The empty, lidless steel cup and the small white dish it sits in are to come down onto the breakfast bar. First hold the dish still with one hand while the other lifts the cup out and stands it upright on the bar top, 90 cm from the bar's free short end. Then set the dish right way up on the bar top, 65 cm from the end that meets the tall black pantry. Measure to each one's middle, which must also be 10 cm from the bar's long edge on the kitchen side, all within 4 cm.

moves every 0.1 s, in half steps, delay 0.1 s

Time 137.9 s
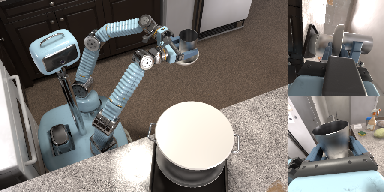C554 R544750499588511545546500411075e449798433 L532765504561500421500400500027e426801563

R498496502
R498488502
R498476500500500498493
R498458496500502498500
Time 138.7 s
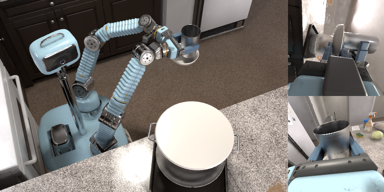C554 R547741493592511538538500408074e457798442 L532765504561500421500400500027e426801563

R550492401502544500500
R552500395500546500500
R554510398500548500500
R553526408500546498500
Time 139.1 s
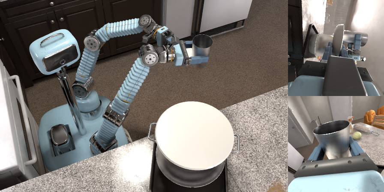C554 R558740473599511508508500400074e461799445 L532765504561500421500400500027e426801563

R552544419500544498500
R551560427500542500500
R553570440500540500500
R554576448500540500500
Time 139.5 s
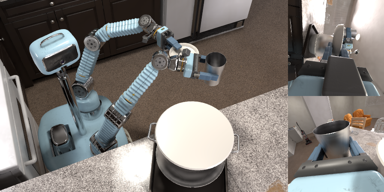C554 R570751456597510477477501403074e462800442 L532765504561500421500400500027e426801563

R554578454500538502500
R553584460500538502500
R554584466500536500500
R553584474500534500500 L496496502500502500496
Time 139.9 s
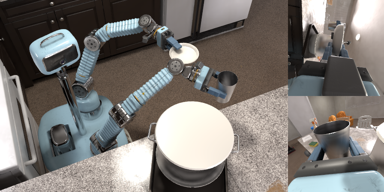C554 R582769446586511451450501413074e470803446 L533766505562501421500400499029e426801563

R555588480500534500500 L493490495498504498497
R552586482500534500500 L498496500498500498497
R550586488500532500500 L498496500498500500500
R545582491500528500500
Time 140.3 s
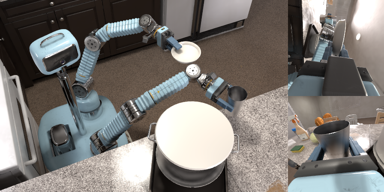C554 R594788442572511431431501428074e484810455 L532765504561500421500400500027e426801563

R541578493500524500500
R527564497500516500500 L496496502500500498508
R512548499498508500500
R502526500500504500500e510512497
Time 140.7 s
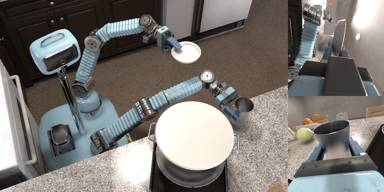C554 R602804440560511421420500440074e493818461 L532765504561500421500400500027e426801563

R498514500
R498506500
hold
hold
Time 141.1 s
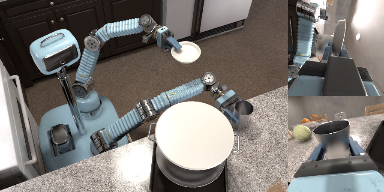C554 R602807440559510420420501441074e494819460 L532765505561500421500400500027e426801563

R498496500500500500500
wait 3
R498498502500500500520
hold
hold
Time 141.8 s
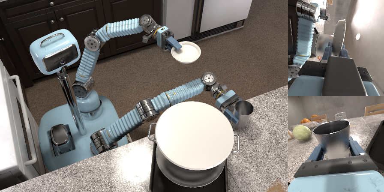C554 R602807440559510420420501441088e494819461 L532765504561500421500400500027e426801563

hold
hold
R491496507 L489498493
R484496518 L478502481500502500500
R470492537500498500500 L458508463500506500500
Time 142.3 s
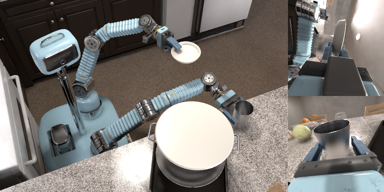C554 R602808441559510420420501441094e493818461 L531765503561500420500400500027e424800563

R460490554 L442514445500508500500
R456490565 L429518433500510500500
R463496572 L426522429502510500500
R481504576 L426524427502510500500
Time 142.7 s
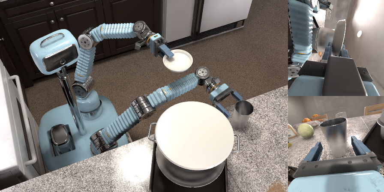C554 R594806453560510421420501440094e488814464 L519769491556500417500400500027e414798564

R501514577 L428524427500510500500
R511516564 L428526425500512500500
R511510542 L430528427502512500500
R505504523 L426530423502512500500
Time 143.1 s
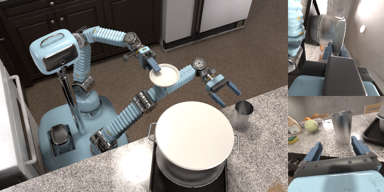C554 R594809467560511420420500440094e492821474 L504776475549501413500400499027e408797564

R501500508500500500500 L428530425500510500500
L430534425500512500500
L434534426502512500500
R498496500 L434536426502512500500
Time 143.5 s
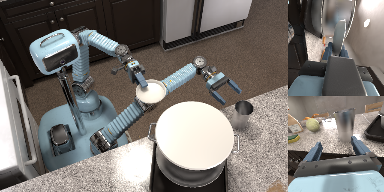C554 R595810469559511420420500440094e493822476 L490783459542502409501400498027e405796563

L434538426500512500500
L438542426500512502500
L440544425502514502500
L440546427502514500500
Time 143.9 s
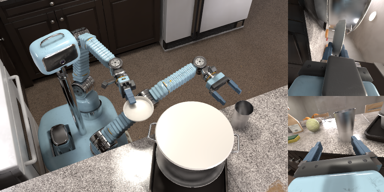C554 R595810469560511420420500440094e493822475 L477792443534503406502400497027e408796560

L442548427500512500500e520500470
L444550427500512500500
L446554427502514500500
L453552434500514500500
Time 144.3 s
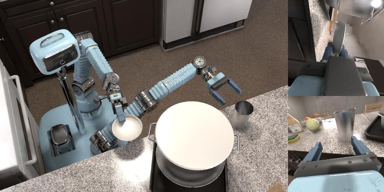C554 R595810469560511420420500440094e493822475 L465803427525504403502400496027e412796553

L458552443500512500500
L470546460
L482536478500504500500
L491530491
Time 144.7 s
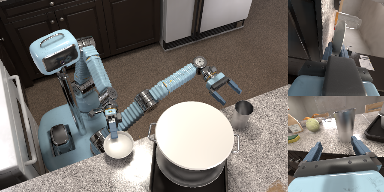C554 R595810469560511420420500440094e493822476 L458815416518505402502400495027e414797545

L496524500
L496518502
L498512502500500498517
hold
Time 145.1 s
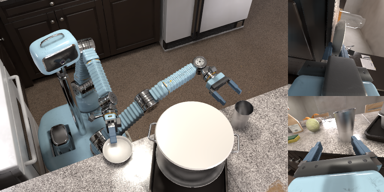C554 R595810469560511420420500440094e493822475 L457820416517505402502400495027e414797543

L498500500
hold
L496498502
L495496509
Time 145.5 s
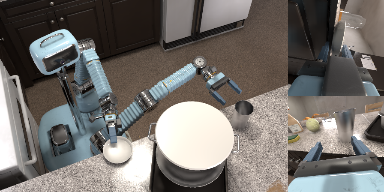C554 R595810469560511420420500440094e493822475 L457821415517505402501400495044e414797543

L493496521
L492498537
L488496551
L490488547
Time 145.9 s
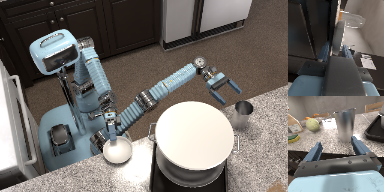C554 R595810469560511420420500440094e493822475 L456821421517505402501400495044e411796549

L492478533500500500500
L500468514
L508462497
L514472480
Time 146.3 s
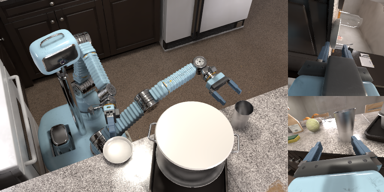C554 R595810469560511420420500440094e493822475 L456816427518505402501400495044e409796553

L518486466
L513494459
L509496455
L506498452
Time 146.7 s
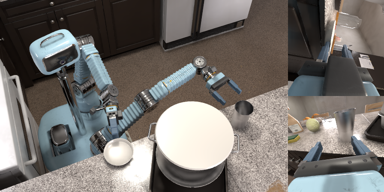C554 R595810469560511420420500440094e493822476 L459813420517505402501400495044e414797547

L506498452
L505498454
L507498459
L504496468
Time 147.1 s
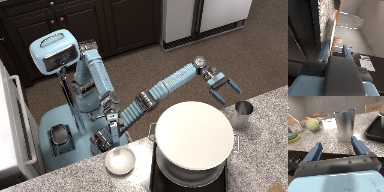C554 R595810469560511420420500440094e493822476 L461813409517505402501400495044e419798538

L502496482
L497488508
L492480533
L487468561
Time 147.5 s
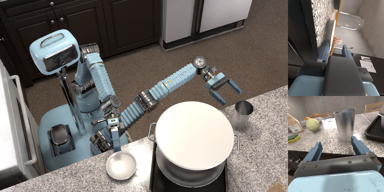C554 R595810469560511420420500440094e493822476 L462812408517505402501400495044e419798539

L483460579
L484464573
L488476551
L493488527
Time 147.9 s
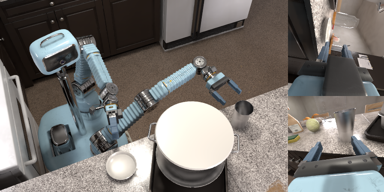C554 R595810469560511420420500440094e493822475 L459805422518505402501400496044e412796552

hold
hold
hold
L498496500
